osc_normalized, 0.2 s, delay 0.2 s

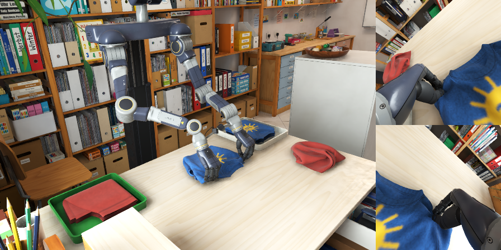R 624 -101 16, -7 0 -100, 99 -9 -7, 0, tips 16 34 124, 21 48 125, 6 46 125, -12 47 122, -28 49 109. L 615 131 17, -7 0 -100, -99 -8 7, 0, tips 15 -36 124, 21 -49 125, 5 -48 125, -12 -47 122, -27 -48 109. Base. Camera 1369 -881 717, -69 61 -38, 67 74 -5

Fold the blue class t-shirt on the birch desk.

[-0.022, -0.001, 0.097, 0.008, -0.041, 0.011, 0.99, 0.000, 0.000, 0.000, 0.000, 0.000, 0.000, 0.000, 0.000, 0.000, 0.000, 0.000, 0.000, 0.000, 0.000, 0.000, -0.013, 0.006, 0.098, 0.013, -0.031, -0.022, 1.00, 0.000, 0.000, 0.000, 0.000, 0.000, 0.000, 0.000, 0.000, 0.000, 0.000, 0.000, 0.000, 0.000, 0.000, 0.000, 0.000, 0.000, 0.000]
